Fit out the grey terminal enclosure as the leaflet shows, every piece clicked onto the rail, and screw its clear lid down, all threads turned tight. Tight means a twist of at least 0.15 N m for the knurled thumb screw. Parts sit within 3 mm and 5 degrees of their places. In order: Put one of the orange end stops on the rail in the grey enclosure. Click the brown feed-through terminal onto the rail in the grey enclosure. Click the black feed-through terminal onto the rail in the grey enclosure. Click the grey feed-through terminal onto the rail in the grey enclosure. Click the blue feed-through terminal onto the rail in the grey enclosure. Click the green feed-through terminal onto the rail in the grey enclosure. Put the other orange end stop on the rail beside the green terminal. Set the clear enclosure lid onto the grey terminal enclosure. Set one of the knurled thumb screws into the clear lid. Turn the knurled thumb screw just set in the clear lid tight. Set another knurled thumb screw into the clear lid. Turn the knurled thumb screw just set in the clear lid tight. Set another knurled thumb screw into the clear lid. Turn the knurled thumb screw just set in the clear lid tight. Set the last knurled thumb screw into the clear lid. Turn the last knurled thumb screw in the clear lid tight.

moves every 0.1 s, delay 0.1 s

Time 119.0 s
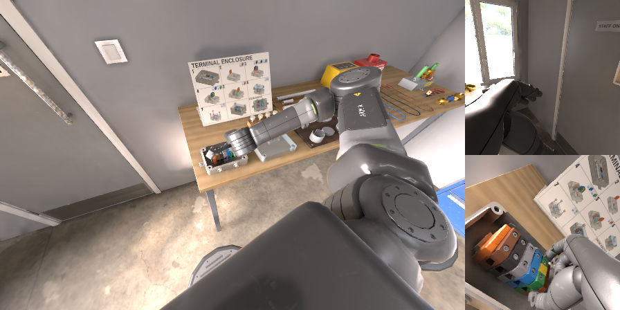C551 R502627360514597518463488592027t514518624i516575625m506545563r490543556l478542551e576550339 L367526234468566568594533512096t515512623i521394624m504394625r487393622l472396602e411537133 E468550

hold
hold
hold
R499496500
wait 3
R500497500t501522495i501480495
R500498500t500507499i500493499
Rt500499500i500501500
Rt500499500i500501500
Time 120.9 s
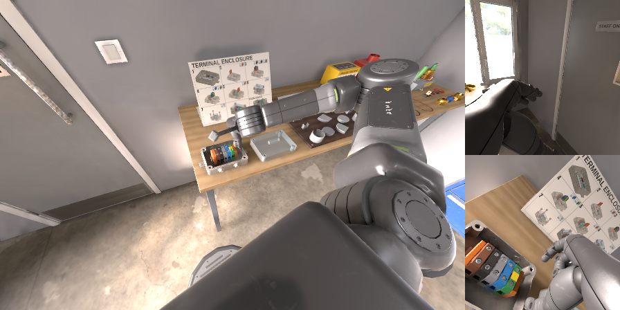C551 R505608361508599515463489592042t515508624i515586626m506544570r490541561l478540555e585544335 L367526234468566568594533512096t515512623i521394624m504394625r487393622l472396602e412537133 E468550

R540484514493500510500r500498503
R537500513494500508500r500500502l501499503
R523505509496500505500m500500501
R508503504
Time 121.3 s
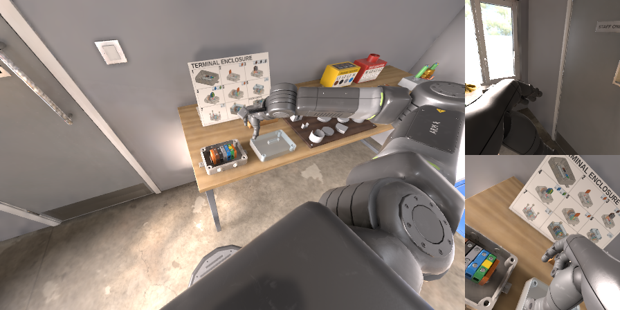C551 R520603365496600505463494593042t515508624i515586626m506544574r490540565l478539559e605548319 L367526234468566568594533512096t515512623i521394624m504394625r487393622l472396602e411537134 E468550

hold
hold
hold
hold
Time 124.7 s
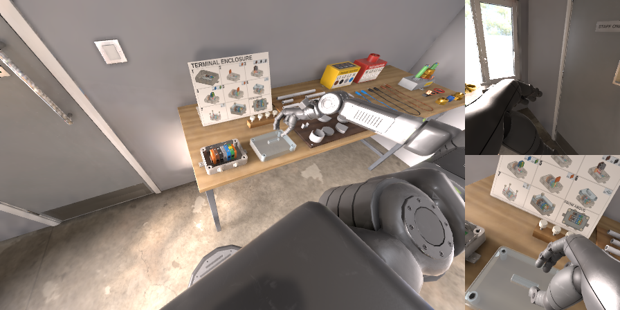C551 R553613376468594487462500592029t515524624i524569625m506569625r490540565l479539559e620559295 L367526234468566568594533512096t515512623i521394624m504394625r487393622l472396602e411537134 E468550

Ri500501500
hold
hold
R496510500t500502500i500499500
R493520499500499500500t501509498i499496499m500496499r500500499l501500499
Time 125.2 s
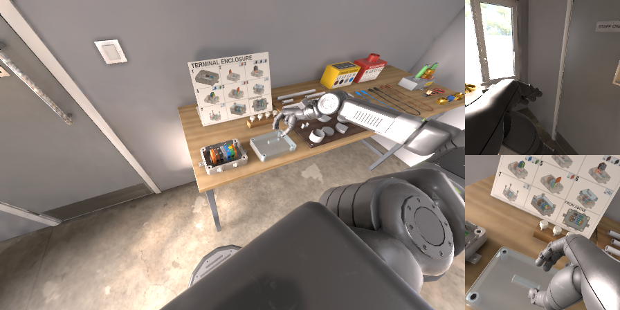C551 R552613376468594487462500592034t515522625i524571625m506571625r490540566l478539559e620559296 L367526234468566568594533512096t515512623i521394624m504394625r487393622l472396602e411537134 E468550

R492525498t500503500i500498500m500498500r500500501l501500500
R492522498t501506499i500497500m500497500r500500499
R494516498t501514497i499493499m500494498r500501498l500500498
R495511498t500502500i500499500m500499500r500501500l500500501
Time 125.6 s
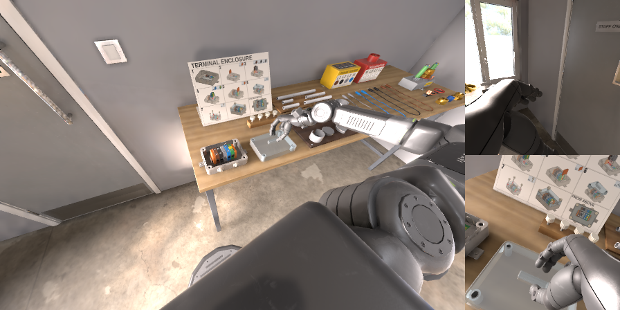C551 R549622375468594487461500592026t515527624i524568625m506569625r490540566l479539559e619558298 L367526234468566568594533512096t515512623i521394624m504394625r487393622l472396602e411537134 E468550

R497505499t499495501r500500501l500500501
R498502500t499489502
Rt500494501
Ri500501500
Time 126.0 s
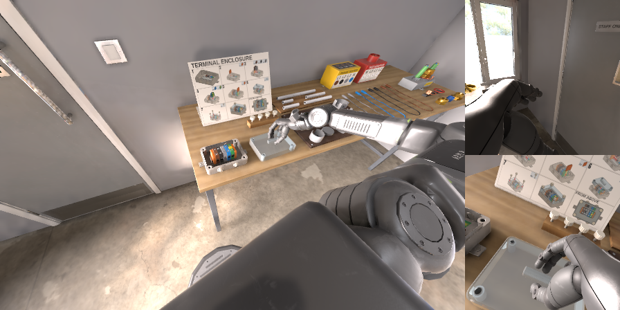C551 R548625374468594487461500592024t515528624i524567625m506567625r490540566l479539560e618557299 L367526234468566568594533512096t515512623i521394624m504394625r487393622l472396602e411537134 E468550

Rm500501501
Rm500502501
hold
R500501501
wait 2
Rm500503501
hold
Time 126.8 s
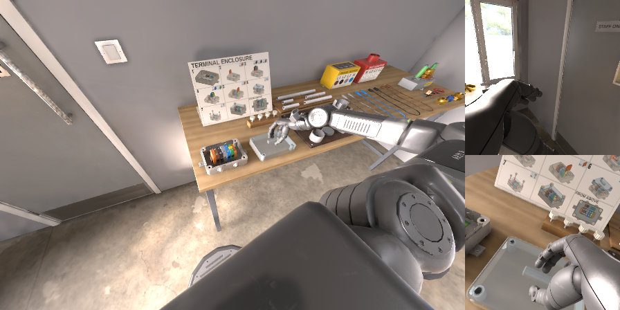C551 R549625374468594487461499592027t515525624i524568625m506567625r490540566l479539560e619557299 L367526234468566568594533512096t515512623i521394624m504394625r487393622l472396602e411537134 E468550

hold
Rt500502500i500499500m500500501
Rt500505500i500496500m500496500
Rt500505500
Rt500505500i500496500m500495500
Rt500504500i500496500m500495500
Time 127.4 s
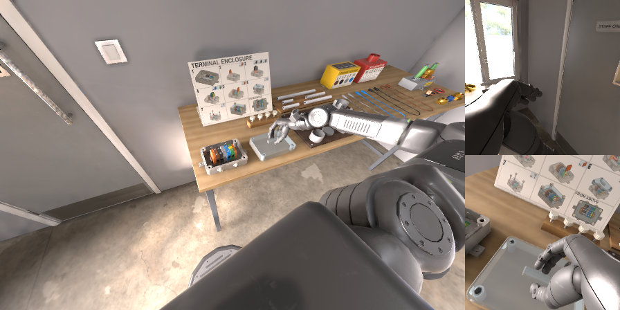C551 R549625374468594487461499592020t515530624i524564625m506565625r490540566l479539560e619557299 L367526234468566568594533512096t515512623i521394624m504394625r487393622l472396602e411537134 E468550

Rt500504500i500496500
Rt500504500i500495500m500495500
Rt500504500i500495500m500495500
Rt500501500i500499500m499500500
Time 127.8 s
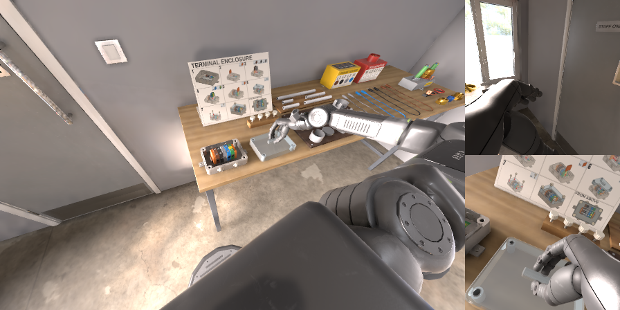C551 R549625374468594487461499592012t515533625i524560626m507560625r490540566l479539560e619557299 L367526234468566568594533512096t515512623i521394624m504394625r487393622l472396602e411537134 E468550

Rt500508497i499497499m499498499r500500499l500500499
Rt501515494i499495497m499496497r500500497l500500497
Rt502518493i499493497m500494497l501500497
R499499501t502516494r500500497
R502486502t501511497i499494499m500495499r500500497l501501498
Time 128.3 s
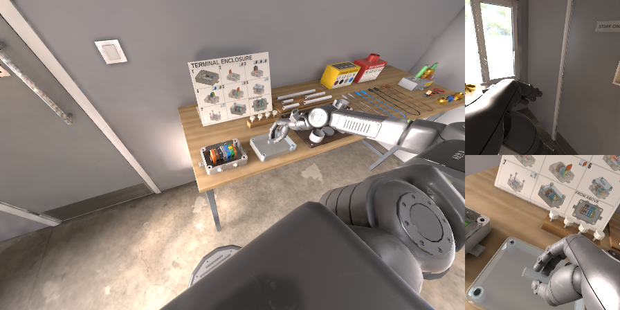C551 R549625374468594487461500592009t515535624i524560625m506560624r490540564l479539557e618557299 L367526234468566568594533512096t515512623i521394624m504394625r487393622l472396602e411537134 E468550

R503468503t501510497l501500498
R488456498r500500497l500500498
R467455491499501500500t501511497i499494498r500500497l500500498
R448463485t501513496i499493497m500494497l500500498
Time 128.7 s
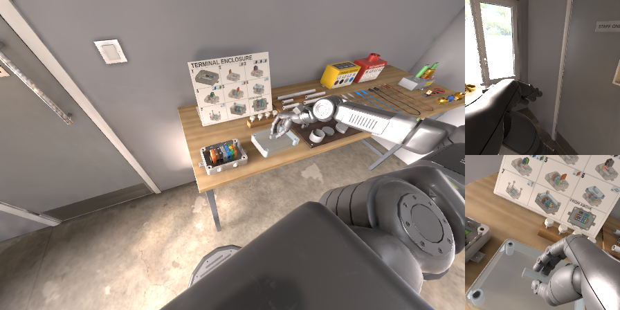C551 R548615374468594487461500592010t515535624i524560626m506560625r490540561l479540555e619558297 L367526234468566568594533512096t515512623i521394624m504394625r487393622l472396602e411537133 E468550

R440473483500501500500t502515495i498492497m500493497r500501497l500501498
R437483481500501500500t502516494l500501498
R436491480m499493497
R436499480500501500500r499501499l500501499
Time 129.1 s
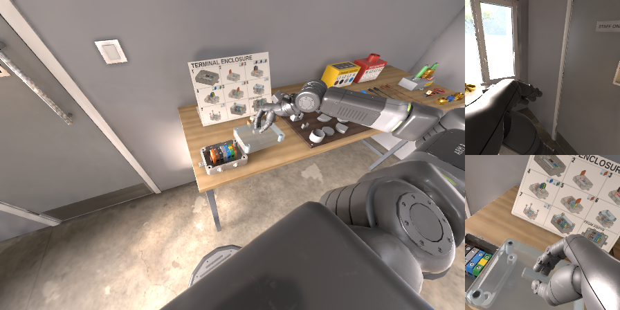C551 R525603367468594487462500593009t515535624i523559625m507560625r490541557l479540552e615554307 L367526234468566568594533512096t515512623i521394624m504394625r487393622l472396602e411537134 E468550

R436505480e463484543
R441509482e458485542
R450511485499502501500t502515495r500501499e461488535
R468509490
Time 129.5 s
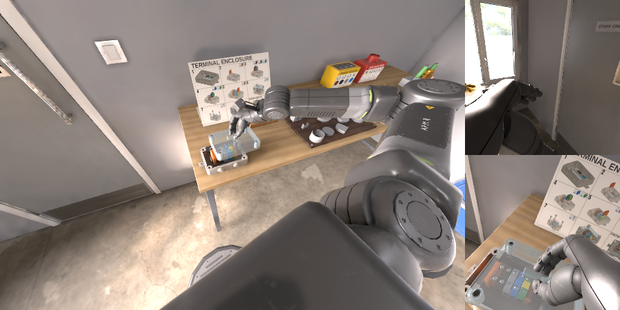C551 R500605359469594488463500593009t515536624i523559625m506560625r490542557l478541551e600547324 L367526234468566568594533512096t515512623i521394624m504394625r487393622l472396602e411537133 E468550

R487503496
hold
R502499501500500500500
hold
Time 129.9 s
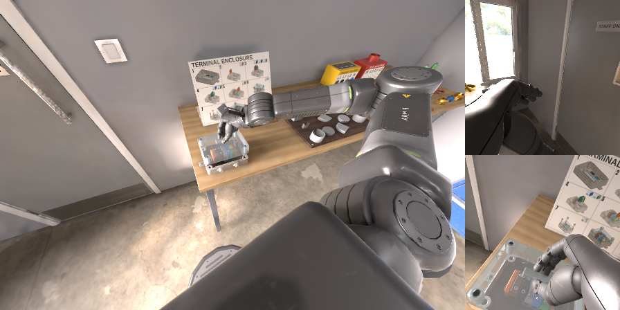C551 R492606356468594487464500593009t515535624i523559625m506560625r490542556l478541551e594545330 L367525234468566568594533512096t515512623i521394624m504394625r487393622l472396602e412537133 E468550

R500501501501500500500
R500504501502500500500
R500506501503500500500
R500507501503501501500
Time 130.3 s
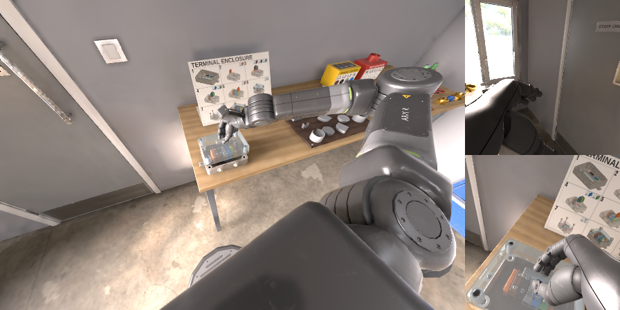C551 R492607356468594489464499593009t515535624i523559625m506560625r490542556l478541551e594546330 L367525234468566568594533512096t515512623i521394624m504394625r487393622l472396602e411537133 E468550

R500509500503501501500
R500512500
R500513501
R500511501
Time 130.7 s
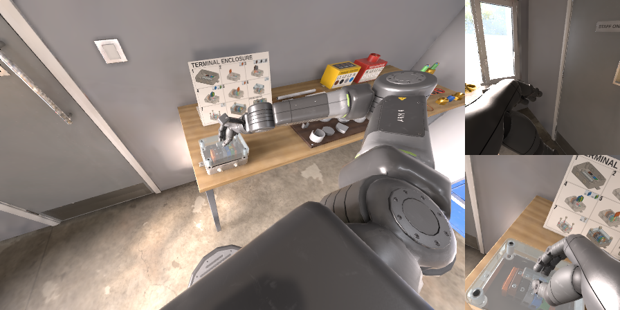C551 R492611356467594493465495594009t515535624i523559625m506560625r490542556l478541551e593548330 L367525234468566568594533512096t515512623i521394624m504394625r487393622l472396602e411537133 E468550

R500509501
R500507501
R500505501
hold
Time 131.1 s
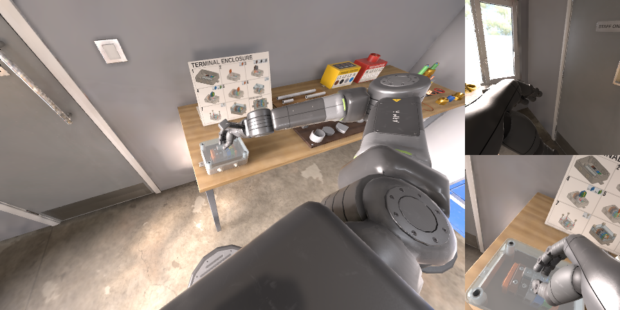C551 R492615356467594493465495594009t515535624i523559625m506560625r490542556l478541551e593549330 L367525234468566568594533512096t515512623i521394624m504394625r487393622l472396602e411537133 E468550

R500501501
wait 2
Rt501509497i499495498m500495498
R500500501t500501500i500499500m500499500
Rt500499500i500501500m500501500
Rt500498500i500501500m500502500
Rt500498500i500502500m500502500
Rt500498500i500503500m500503500
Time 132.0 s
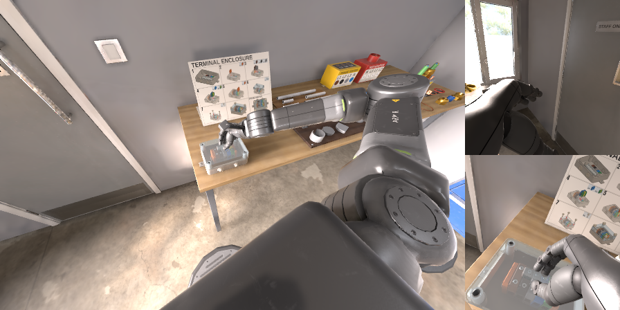C551 R492616356467594493465495594013t515533624i523561626m506561625r490542556l478541551e593549331 L367525234468566568594533512096t515512623i521394624m504394625r487393622l472396602e411537133 E468550

R499499501t500493500i500507500m500508500r500499502l500499502
R500496502t500487500i500512500m500515500r500499504l501497503
R501482505501498499500l501498505
R505469511501496498500m500506500r500499506l500500504
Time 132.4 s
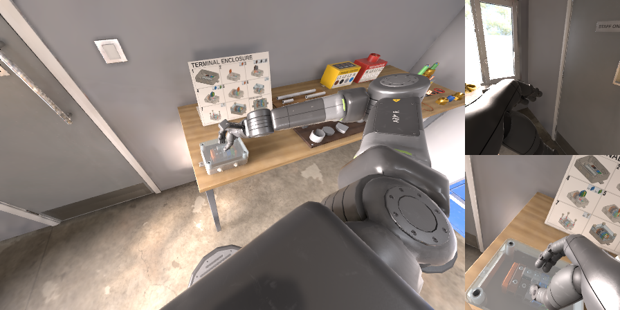C551 R493615356467594493465495594032t515524624i523571626m506572625r490541559l479539554e593549330 L367525234468566568594533512096t515512623i521394624m504394625r487393622l472396602e411537133 E468550

R515472527501489495500l500500503e512487490 Le500500499
R524483543501483493500m500498500r500499505
R529490553503480492500r500500502l500500502
R530495554504479492500r500500502
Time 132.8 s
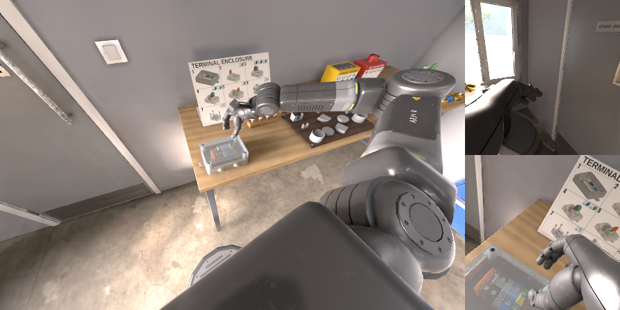C551 R500605369476596490449496586040t515520624i523574626m506575625r490540565l478539557e597545327 L367526234468566568594533512096t515512623i521394624m504394625r487393622l472396602e411538134 E468550

R532498555505479492500l501500502
R532500554505478492500l501500501
R532504555506478493500
R532511555507477493500
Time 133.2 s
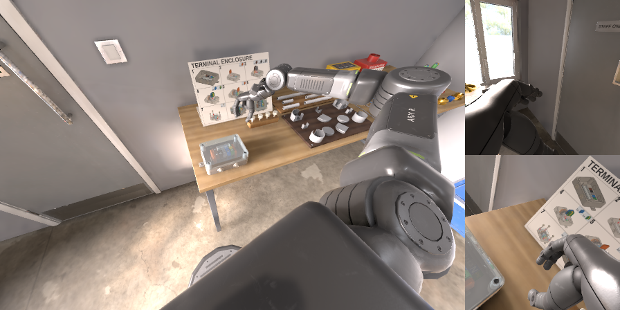C551 R514605391490599491426498567040t515520624i523574626m506574625r490540566l479539559e595545328 L367526234468566568594533512096t515512623i521394624m504394625r487393622l472396602e411537133 E468550

R530518552507478493500
R526521544507481495500e470510519
R518518531506486497500e477509512
R509508515504493498500
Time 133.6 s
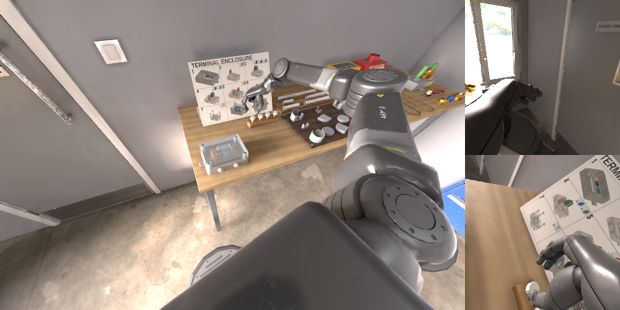C551 R526612410499600498410500543040t515520624i523574626m506574625r490540566l479539559e584549335 L367526234468566568594533512096t515512623i521394624m504394625r487393622l472396602e411538133 E468550

R502502504
hold
R500499500
hold
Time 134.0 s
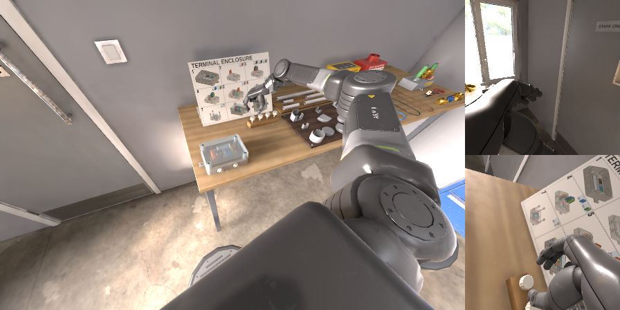C551 R527614413500600500408500540040t515520624i523574626m506574625r490540566l479539559e581550337 L367526234468566568594533512096t515512623i521394624m504394625r487393622l472396602e411538133 E468550

hold
hold
R500499501
hold
hold
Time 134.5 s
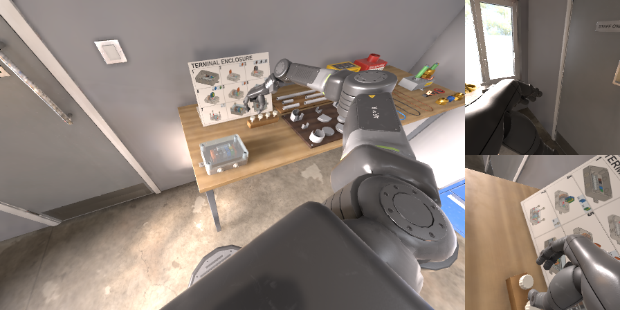C551 R527613413500600500408500540040t515520624i523574626m506574625r490540566l479539559e581550337 L367526234468566568594533512096t515512623i521394624m504394625r487393622l472396602e411537133 E468550

hold
R500512500i500499500
R500523500t500505499i500496499m500498499r500500499
R500526500t500502500i500497500m500498500r500500501
R499520500t500503500i500498500r499500500
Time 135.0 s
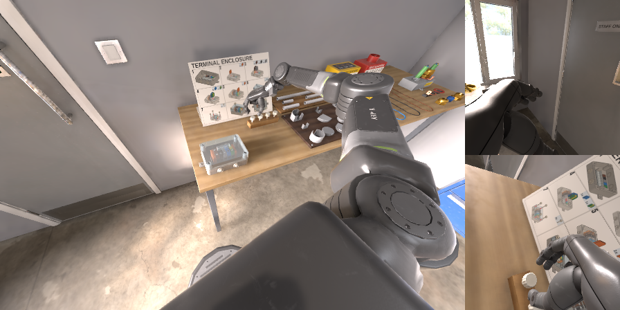C551 R528618413500600500408500540038t515520624i523573625m506574625r490540566l479539559e580553338 L367526234468566568594533512096t515512623i521394624m504394625r487393622l472396602e411538133 E468550

R499512500t501508499i500496499m500496499r500500498l500500498
Rt500499500i500499500m500500501r500500499l500499500
Rt500505499i500496499m500497499l500500499
Rt499497501i500502501m500500501r500500501l500500501
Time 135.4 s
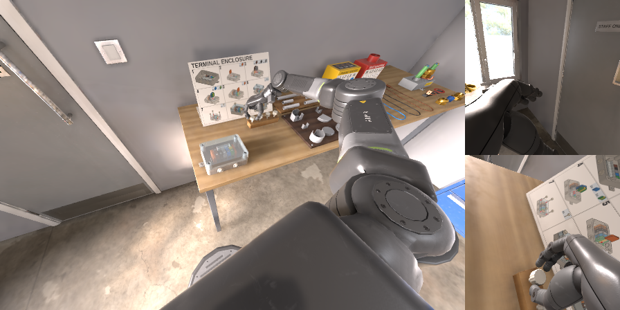C551 R527624413500600500408500540028t516526623i523569625m506570624r490540565l479539558e580555338 L367526234468566568594533512096t515512623i521394624m504394625r487393622l472396602e411537133 E468550

hold
Rt500497501
Rt500502500i500497500m500498500
Rt500505500i500494500m500495500
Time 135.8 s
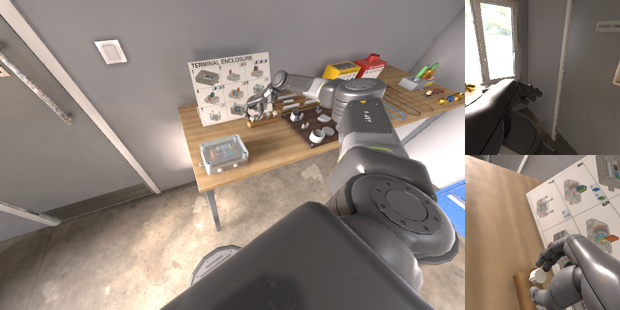C551 R527624413500600500408500540032t515524624i523571626m506571625r490540566l478539559e580555338 L367526234468566568594533512096t515512623i521394624m504394625r487393622l472396602e411538133 E468550

Rm500495500
Rt500504500i500494500m500495500
Rt500504500i500494500m500495500
Rt500499500i500499500m500495500
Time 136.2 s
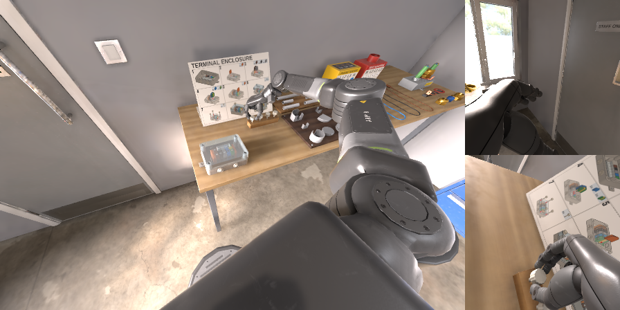C551 R527624413500600500408500540022t515528624i523565626m506565625r490540566l478539559e580555338 L367526234468566568594533512096t515512623i521394624m504394625r487393622l472396602e411538133 E468550

Rm500495500
Rt500502499i500497499m500499499
Rt501511498i500493499m500498499r500500499
Rt501516496i499491498m500496498r500500497l501500497
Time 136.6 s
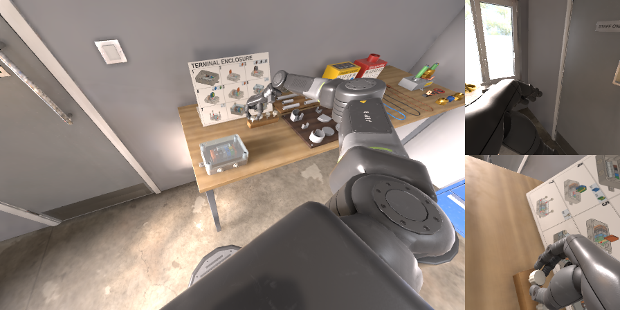C551 R527624413500600500408500540021t515526624i523563626m506561626r490540566l478539559e580555338 L367526234468566568594533512096t515512623i521394624m504394625r487393622l472396602e411538133 E468550

R500497500t501514497
R500486500m500494498r500500497
R498472500500498500500i499491497r500500497l501501498
R491460494500487500500l501501498
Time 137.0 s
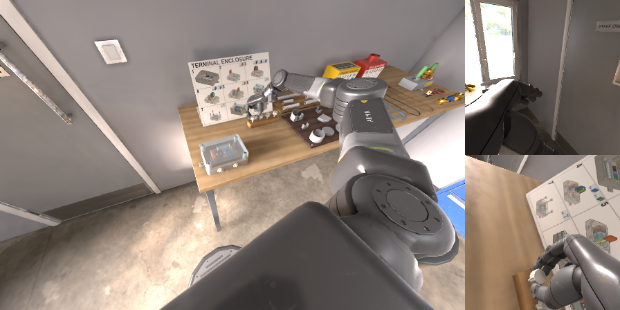C551 R528622413500600500408500540018t515529624i524562626m506562625r490540563l479539556e580554337 L367526234468566568594533512096t515512623i521394624m504394625r487393622l472396602e411537133 E468550

R483456486499473500500t502514496r500500497l500500498e487484505
R473461477499460500500t502515496r500500497l500500498
R466470472500453500500t502517495i498491497m499494497l500500498
R461480468500451500500t502518495i498490497m499493497r500501498l500501498
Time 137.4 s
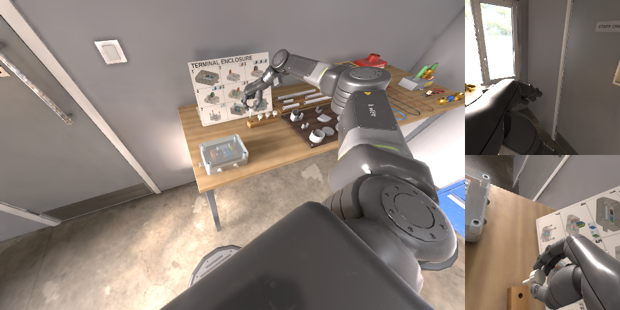C551 R521605407500600500400500507017t515529624i525562626m507561625r490540560l479540554e576549340 L367526234468566568594533512096t515512623i521394624m504394625r487393622l472396602e411537133 E468550

R460485466499450500500r500501498l500501498
R459490464499449500500e449494511
R459493464499449500500r500501499l500501499
R459496464499450499500
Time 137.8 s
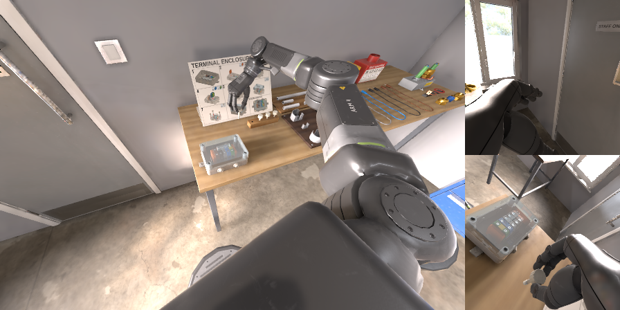C551 R506599394500600500419500441017t515530624i525562626m506561625r490541557l478541552e559547344 L367526234468566567594533512096t515512623i521394624m504394625r487393622l472396602e411537133 E468550

R459499463499450499500
R459501464499451500500i497489496r499502499
R460503464500451500500e451498495
R461506465500451500500e453498491
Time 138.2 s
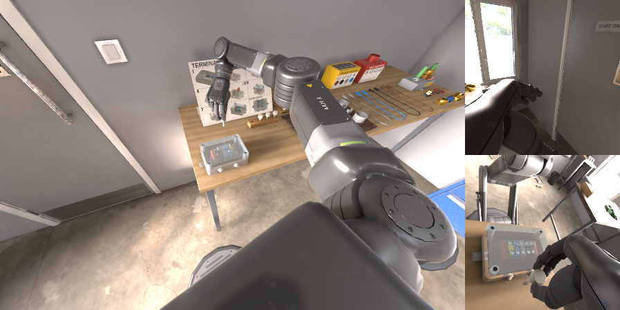C551 R489598379500600500478500402017t515530624i524562626m506561625r490542556l478542551e537547345 L367526234468566567594533512096t515512623i521394624m504394625r487393622l472396602e412537133 E468550

R463507466499452500500e453493488
R467508469499457500500e457491488
R472508475500464500500e467491487
R484505486500479500500
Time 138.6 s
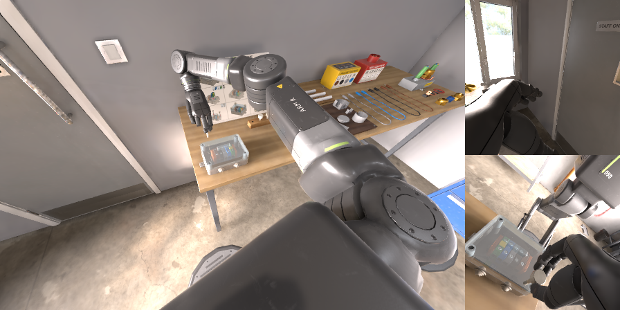C551 R474601365501600500544500410017t515529624i524562626m506561625r490543556l478542551e519544341 L367526234468566568594533512096t515512623i521394624m504394625r487393622l472396602e412537133 E468550

hold
R502500501
hold
R501500500
